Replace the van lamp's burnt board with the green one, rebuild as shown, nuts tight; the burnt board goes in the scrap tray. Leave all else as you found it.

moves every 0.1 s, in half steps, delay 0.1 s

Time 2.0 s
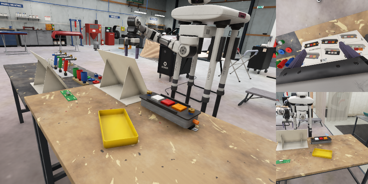C520 R490546545500600500565500424110e530509623

hold
R500494500
R500480500e500482500
R500464500e500464500
R500452500e500454500
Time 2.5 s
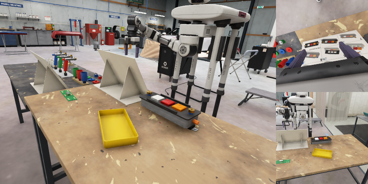C520 R490542545500600500565500424110e530505623

R500452500e500454500
R500458500e500456500
R500474500e500466502
hold
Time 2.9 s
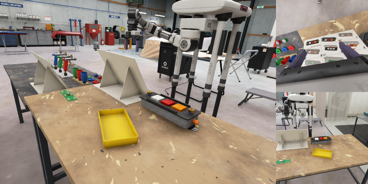C520 R490533545500600500565500424110e530496623

hold
R500500500
hold
hold
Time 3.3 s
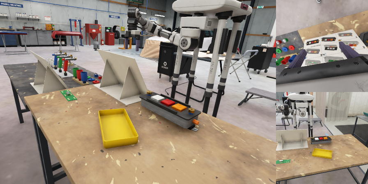C520 R490533545500600500565500424110e530496623

B500501500
B502504500
B505510500
B507517500
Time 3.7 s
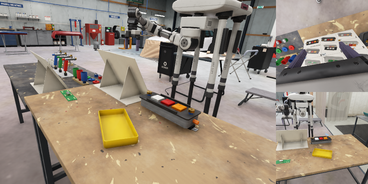C520 R490533543500600500565500424110e531496621

B510523500
B512527499
B514531499
B515536499
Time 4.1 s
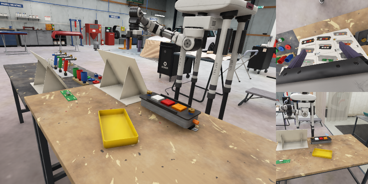C520 R494533532500600500565500424110e534496610

B517539500
B518541500
B519542500
B519542499
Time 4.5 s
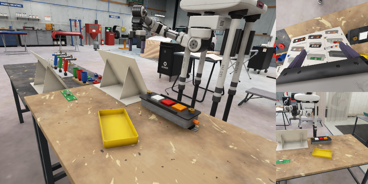C520 R499533514500600500565500424110e540496592

B518542499
B517541499
B517538499
B516535500
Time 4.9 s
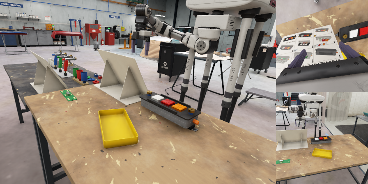C520 R505533496500600500564500424110e545496574

B514531500
B511526500
B509521499
B507515500
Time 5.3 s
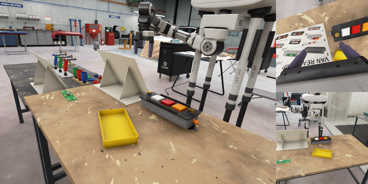C520 R508533484500600500564500424110e549496562

B504509500
hold
hold
hold
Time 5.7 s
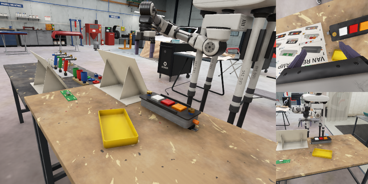C520 R509533482500600500564500424110e550496560

hold
hold
hold
hold
R507500490500518500460
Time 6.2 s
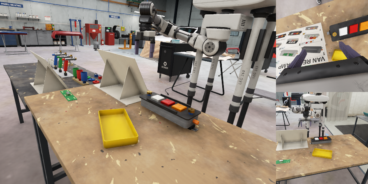C520 R509533482500600500564500424110e550496560

R517500477500540500460
R528500464500566500460
R536500454500584500500
R539500448498596500460
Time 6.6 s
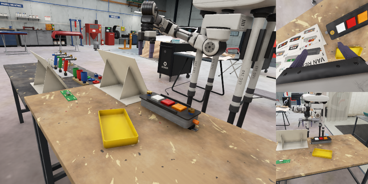C520 R513533476500600500534500406087e549490557

R541500448498600500462e503444474
R541500448498602500500e490466470
R543500446498602498500e476494467
R543500446498602498500e474498465
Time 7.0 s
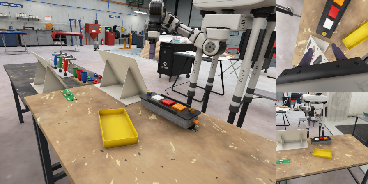C520 R522533465500600500462500408049e547483551

R541500446500604500500e472498461
R541498446500604500500e470502460
R541500446498602500500e470504458
R541500446498602500500e472500455
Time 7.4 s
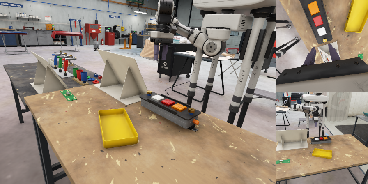C520 R531533453500600500409500459042e541483542

R541500446498604500500e469504452
R541500448498604498500e469510448
R541502448498602498500e477498447
R537504452500602500500e479496447
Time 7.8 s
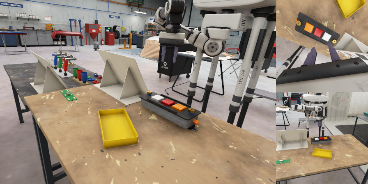C520 R540533442500600499405500532042e535483531

R536504456500602500500e479504449
R532508460500604498500e484500455
R528510464498604498500e486504459
R524510469500602500500e488502463
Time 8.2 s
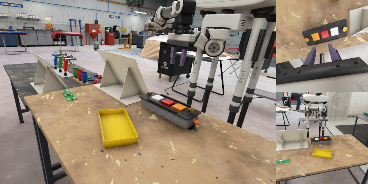C520 R547535433500600500453500588042e531483521

R522512471500602500500e488506463
R520514471500604500500e488508463
R523518473498598498500e490508466
R528532466498576498500e494500460
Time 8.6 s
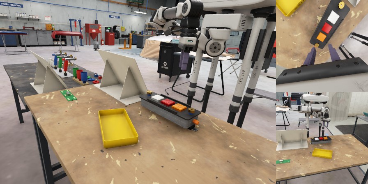C520 R552538426500600500526500597042e529484513

R534548456500552500500e493496446
R536570454500526500500e489512439
R532588456500508500500
R524598469
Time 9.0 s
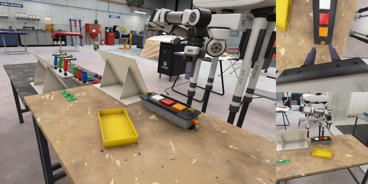C520 R559550418500600500555500583042e526487501

R515594481
R508576492
R504552498
R502526500
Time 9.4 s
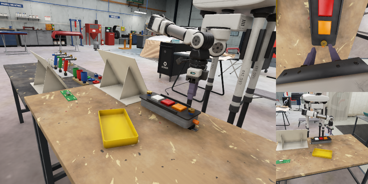C520 R561568414500600500555500584042e524493495

hold
hold
hold
hold
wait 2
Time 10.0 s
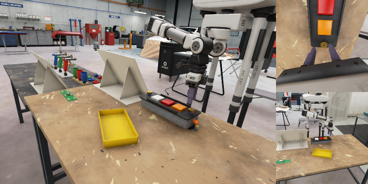C520 R562570414500600500555500584042e524493495

R504516500
R508534502
R512542501
R512542501
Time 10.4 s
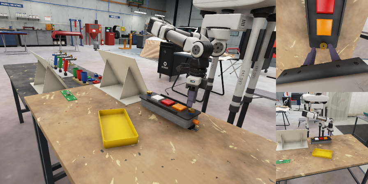C520 R563575414500600500555500584042e524496493

R508536500
R502528500500500500478
R500514500
hold
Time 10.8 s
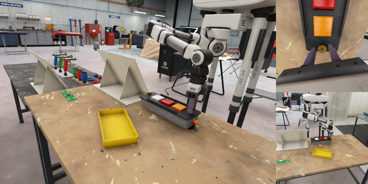C520 R564581414500600500555500584032e523499492

hold
hold
hold
R500500500500492500492
R500500500500452500500
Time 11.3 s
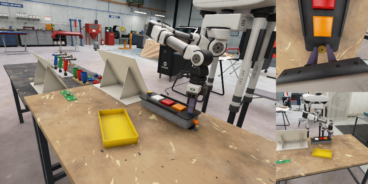C520 R564581414500600500553500585027e523499492

R500500500500408500500
R500500500500386500500e496512506
R500500500500382500500
R500500500500380500500
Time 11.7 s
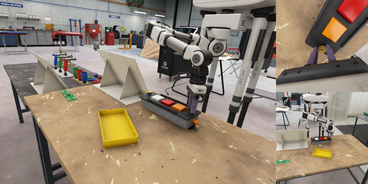C520 R564581414500600500481500598027e523501492

R500498500500380500500
R500498500500380500500
R500498500500382500500
R500498500500382500500
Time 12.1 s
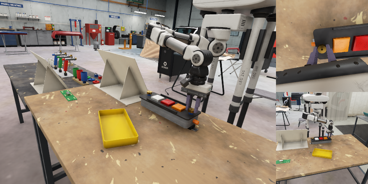C520 R564581414500600500412500548027e523502492

R500498500500380500500
R500498500500380500500
R500498500500382500500
R498498500500382500500
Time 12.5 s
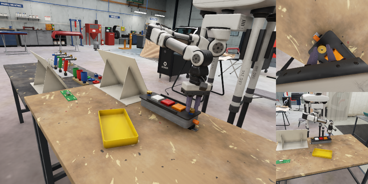C520 R564581414500600500407500464027e522503492

R498498500500380500500e498514502
R498498500500380500500
R498498500498382500500
R498498500498382500500
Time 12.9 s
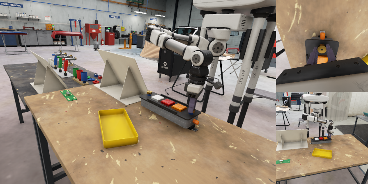C520 R564581414501600500467500405027e522505493

R498498500500380502500
R498498500500380502500
R498498500500380502500
R498498500500382502500
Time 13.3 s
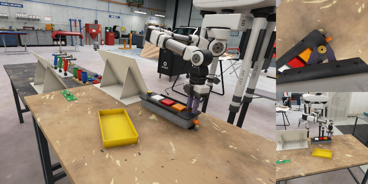C520 R564581414500600500552500415027e522505493

R498498500500382500500
R498498500500380500500
R498498500498388500500
R498498500498430500500
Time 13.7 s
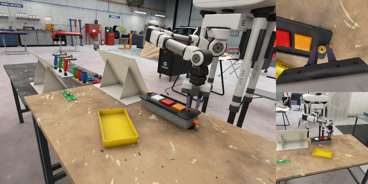C520 R564581414500600500598500483027e522505493

R498498500500474500500
hold
hold
R500500500500500500500
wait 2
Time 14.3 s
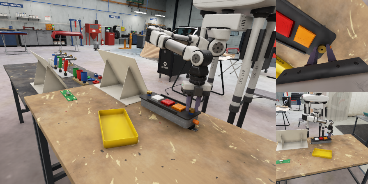C520 R564581414500600500600500495027e522506493

hold
R500500500500500500510
R500500500500500500509
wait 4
R500500500500504500500
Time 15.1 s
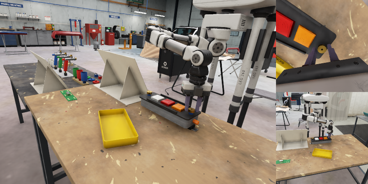C520 R564581414500600500600500495036e522505493

R500500500500540500500
R500498500500586500500
R500498500500612500500
R500500500500618500500
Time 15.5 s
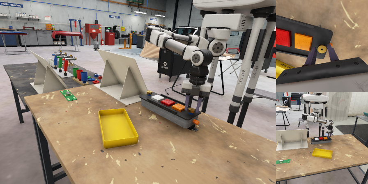C520 R564581414500600500584500446036e522504493

R500500500500620500500
R500500500500620500500
R500500500500618500500
R500500500500618498500
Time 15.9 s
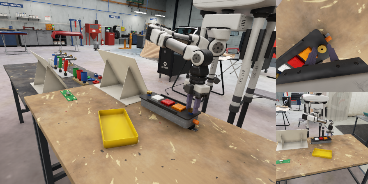C520 R564581414500600500513500401036e522503492

R500500500498620498500e500502504
R500500500500620500500
R500500500500618500500
R500500500500618500500
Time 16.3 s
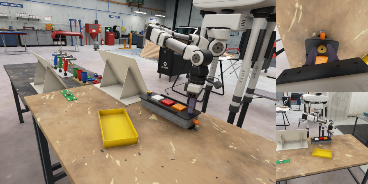C520 R564581414500600500432500427036e522502493

R500500500500618500500
R500500500500620500500
R500500500500620500500
R500500500500618500500e500498500
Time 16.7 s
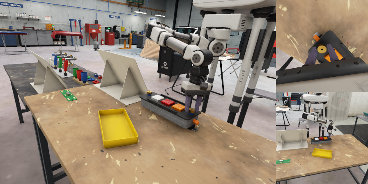C520 R564581414500600500400500505036e523500492

R500500500500618500500
R500500500500620500500
R500500500500620500500
R500500500500618500500
